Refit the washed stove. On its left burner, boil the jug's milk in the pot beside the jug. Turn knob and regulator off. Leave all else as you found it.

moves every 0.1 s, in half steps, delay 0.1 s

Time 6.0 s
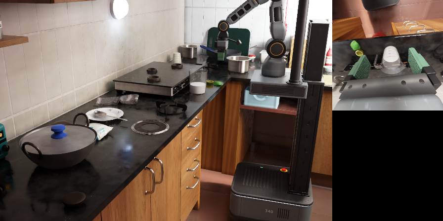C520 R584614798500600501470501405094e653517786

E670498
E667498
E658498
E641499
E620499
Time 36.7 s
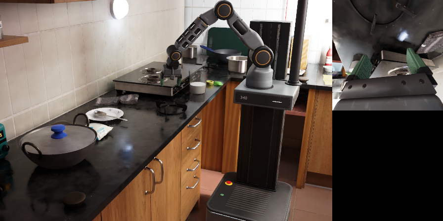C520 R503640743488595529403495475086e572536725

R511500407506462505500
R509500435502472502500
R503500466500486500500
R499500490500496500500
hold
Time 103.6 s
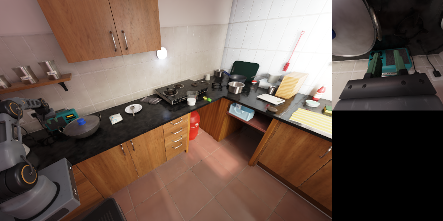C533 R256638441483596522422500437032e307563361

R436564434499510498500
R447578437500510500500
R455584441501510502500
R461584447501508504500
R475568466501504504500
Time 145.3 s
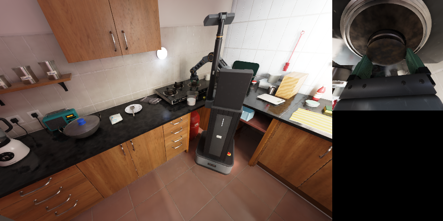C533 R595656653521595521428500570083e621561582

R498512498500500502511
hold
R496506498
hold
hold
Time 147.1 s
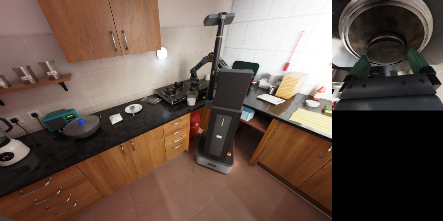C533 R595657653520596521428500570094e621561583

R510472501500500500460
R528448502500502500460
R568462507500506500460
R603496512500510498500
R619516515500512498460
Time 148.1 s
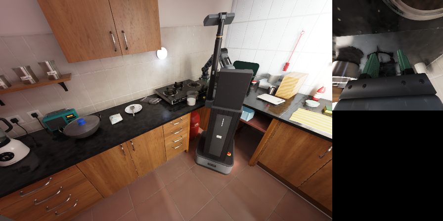C533 R639657658523596518439500579042e639554585

R613528513500510498500
R607532512500510500500
R576536508500508500500
R542536505
R514522503
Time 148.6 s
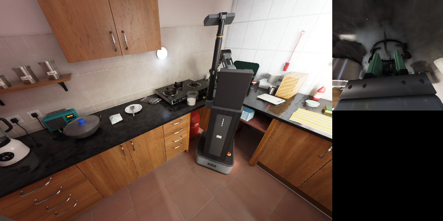C533 R665666660524596516446500584032e652559591

hold
R500500500
hold
hold
R512514503500502500500
R520528506
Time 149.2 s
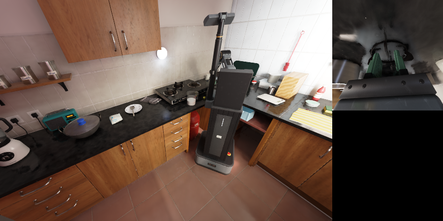C533 R666668661525596516446500584032e653560592

R518536505
R508536503
R502534500
R502528500
R500516500
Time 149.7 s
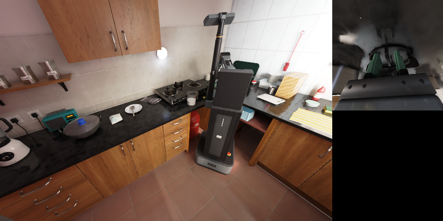C533 R669677662525596515446500584032e655566596

hold
hold
R500498500500500500468
hold
R500500500
hold
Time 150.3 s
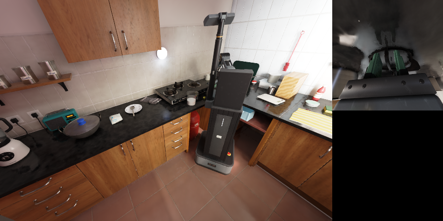C533 R669678662525596516446500584032e655568597

hold
hold
hold
hold
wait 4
R496466500
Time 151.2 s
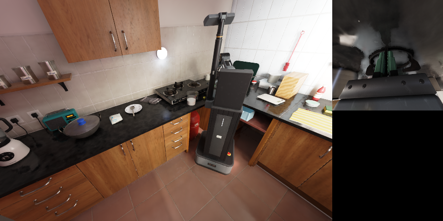C533 R669679662525596515447500584006e655568597

R488432497
R461412489
R427412480502502498500
R404422476
R392438474500502500500
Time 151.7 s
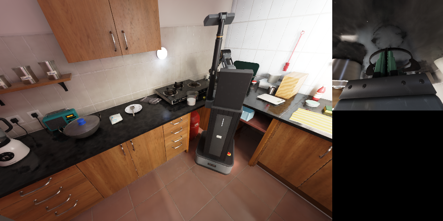C533 R660662659525596516447500585006e650557589

R386450471
R382454473
R382456473500502498500
R379458477
R379464479
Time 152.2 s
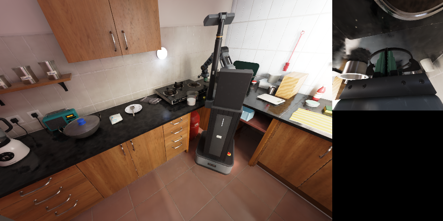C533 R629648652525596515449500586006e637550579

R377470478
R375478476
R374484474
R376492470
R384502469
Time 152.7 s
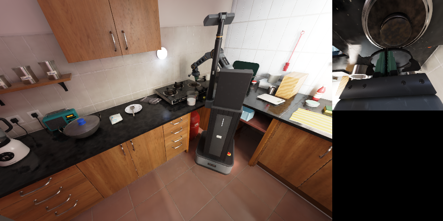C533 R595641646525596515449500586006e623553576

R416518477
R449526488
R480518494
hold
hold
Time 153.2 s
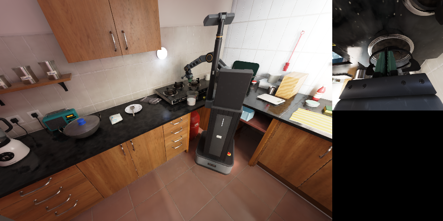C533 R575645641525596515449500586006e613560576

hold
hold
R506516506
R509532513
R507538511
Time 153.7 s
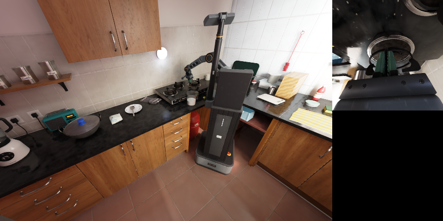C533 R576646641525596515449500586006e613560576

R504536504
R500528500
R500520498
R500508498
hold
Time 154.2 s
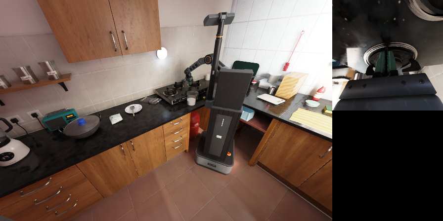C533 R577655643525596515449500586006e611565579

hold
R500506500500500500526
hold
hold
hold
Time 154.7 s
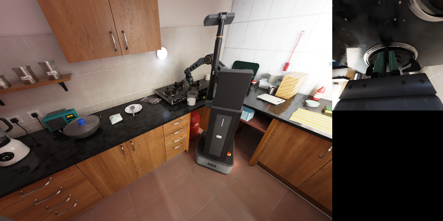C533 R577656643525596515449500586015e611565579

hold
hold
R502500500
hold
hold
hold
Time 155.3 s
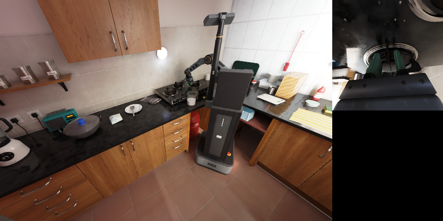C533 R577656643525596515449500586032e611565579

R514472497498500500523
R537446493494498500500
R575452488486496501500
R608474482480494502500
R624490482477492506500
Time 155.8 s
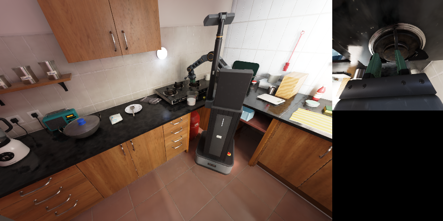C533 R589648641525597509447506584040e617558577

R624500480477492508500
R624506480479494510500
R624508480481492513500
R622506479485492513500
R622506479487492515500
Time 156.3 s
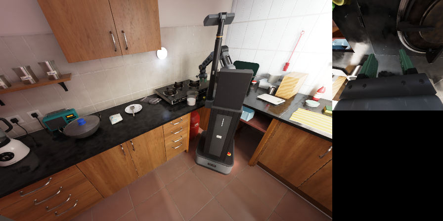C533 R619648635516598493440515579055e636548576

R622506477489492517500
R624506478491492517500
R622504479495492518500
R622502479497492518500
R622500477499492518500
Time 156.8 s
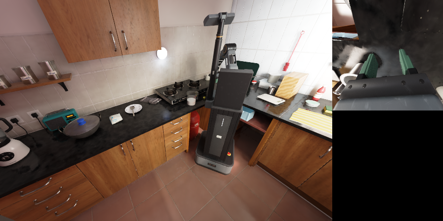C533 R656650628498599484431510572055e653544574

R620502475503490518500
R622500477504490520500
R624500478506492521500
R624498480511492519500
R622496481515492519500
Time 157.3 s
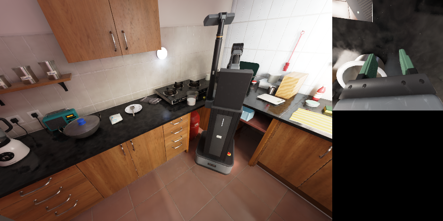C533 R690650622480597487425494566055e671544571

R624496482517490519500
R622496483521490516500
R622496485525492514500
R622496485527492512500
R622500485531492508500
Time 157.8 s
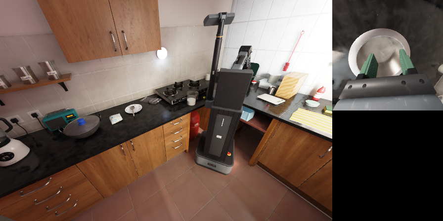C533 R724648617464593503423468556055e690550568

R615506487532494504500
R585516491524496502500
R554522496516498499500
R524516500
hold
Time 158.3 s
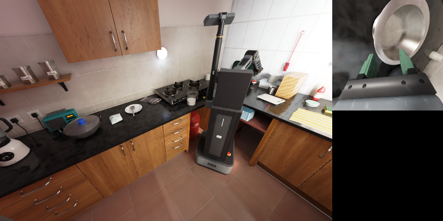C533 R747652614460589522422454544055e706561565

hold
R500500500
hold
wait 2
R498518496
R499536490
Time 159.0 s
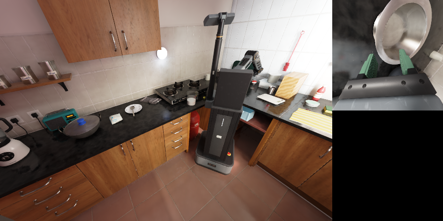C533 R747652614461589522422455544055e706561565

R497544490
R494542496
R490538503
R485536507
R485532507
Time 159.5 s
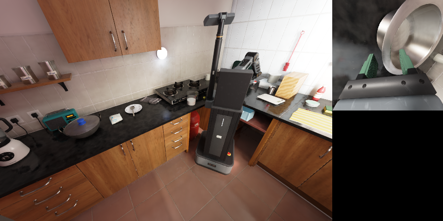C533 R745663613461589522422455544055e709565566

R490524505
R494514504
hold
hold
R500498502500500500460
R500500502500500500460
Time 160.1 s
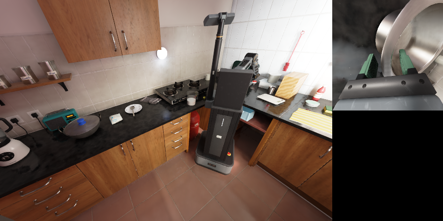C533 R743668614461589522422455544055e709568568

R500500500500500500460
R500500500500500500460
R500500500500500500460
R500500500500500500467
hold
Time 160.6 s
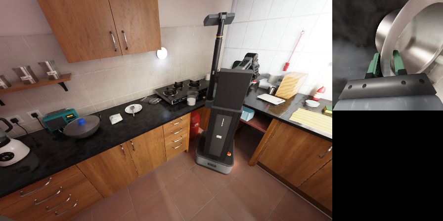C533 R743668614461589522422455544024e709568568

R500500500
hold
hold
R500474500
R500446502
R495422510502502502500
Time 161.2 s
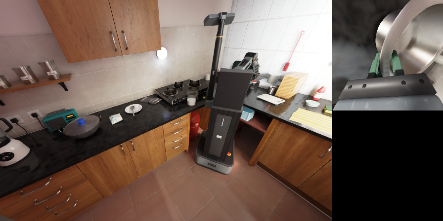C533 R743664614461590522422456544021e709566568

R490412521502506502500
R485414535502510502500
R483420543500514502500
R480422547500514502500
R480422549502514502500
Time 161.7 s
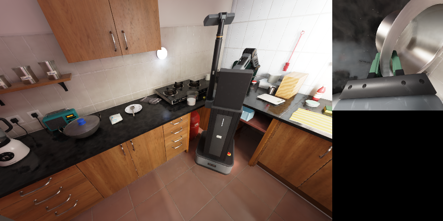C533 R740642622463590525426456551021e700556566

R480422549502514502500
R480422549502514502500
R480424549502514500500
R480428547502512500500
R485440537502510502500
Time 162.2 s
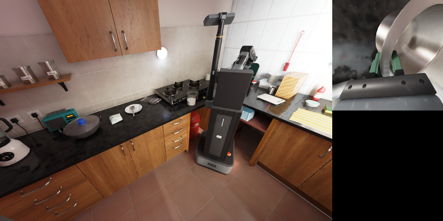C533 R735622636468590530434456560021e692550566

R490458525502506502500
R497478512502504502500
hold
R500498498
hold
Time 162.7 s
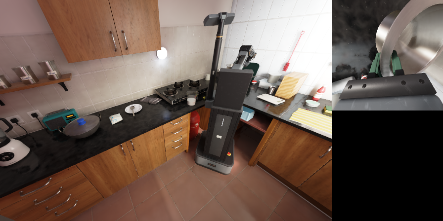C533 R733614640468589532437455563021e690549567

R498498500 B500500500
B495500505
B486500514
B476499529
R496494498 B467498546
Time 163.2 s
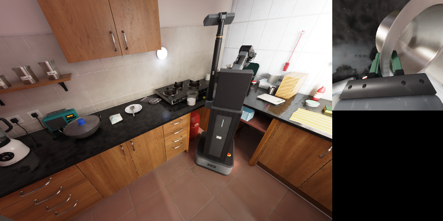C533 R730615637468589531437455563021e689549564

B457497557
B450496564
R499496496504498503500 B444495569
B438494573
B435493573
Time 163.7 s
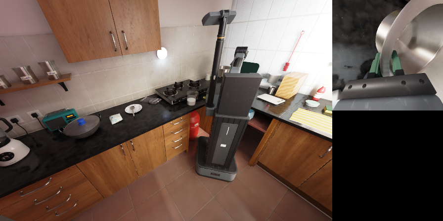C533 R693615628461589524425455548021e670549549

B432493574
B432493571
B433493568
B437494563
B442495555
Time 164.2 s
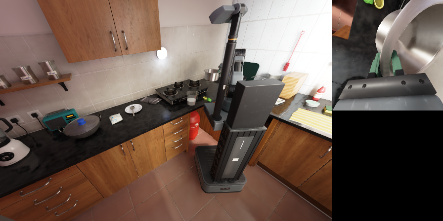C533 R648614601456589513414455525021e647549520

B448495550
B454496544
B463497533
R503498503 B472497523
R503498503 B483498514
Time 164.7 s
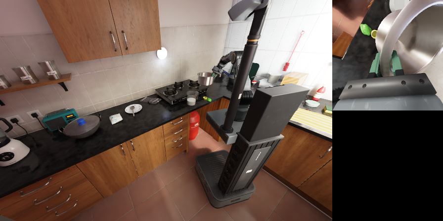C533 R624614577455589505411454509021e637549494

R503500503 B493498503
B505498505
B518498518
R497498503 B531499539
R493500502 B542501559
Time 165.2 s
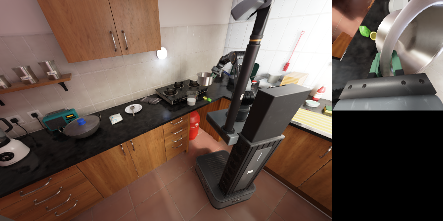C533 R621614578454589504411454507021e636549493

B551503570
R496498501 B558504575
B561504575
B562505575
B560505573
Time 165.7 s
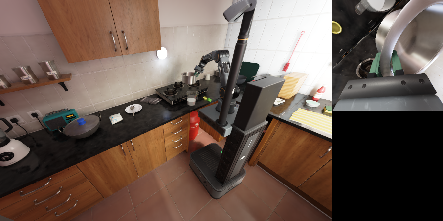C533 R576614599455589493412454487021e613549518

B554505566
B546504554
B536504541
B524503526
R504498499 B511502510
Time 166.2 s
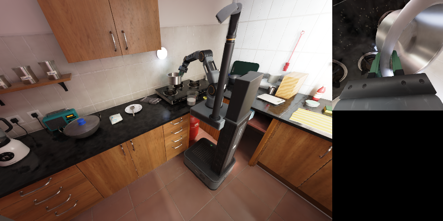C533 R534615608458589484417455469021e585549537

R508496499501502502500
hold
hold
hold
hold
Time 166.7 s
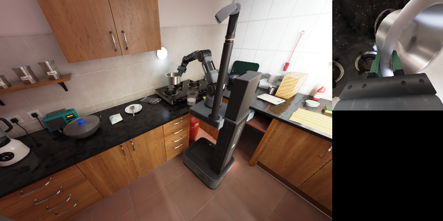C533 R534615609458589484416455469021e583549539

R486508492499504503500 B500500500
R469520484499506503500
R456530478500508500500
R453534477500510500500
R466532483499508503500
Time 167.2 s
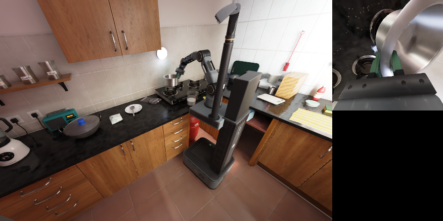C533 R526620605457589487415455473021e580549538

R484526491
R495512498
hold
hold
hold
hold
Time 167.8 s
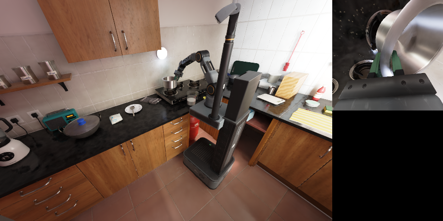C533 R523625604456589488414455476021e578550538

R500512500
R500526500
R502530499
R502524499
R500516500
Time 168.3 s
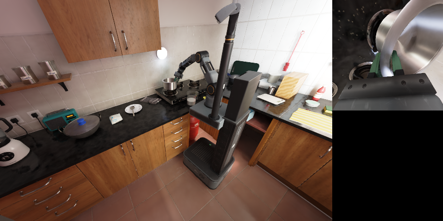C533 R523630604456589488414455476021e577551539

R500512500
hold
hold
hold
R500498500
R500500500500500500533
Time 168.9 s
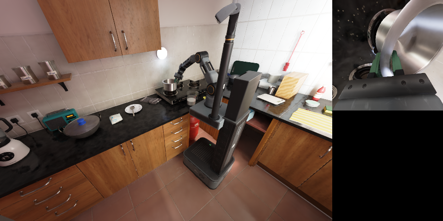C533 R523633604456589488414455476021e577552540

hold
hold
hold
hold
hold
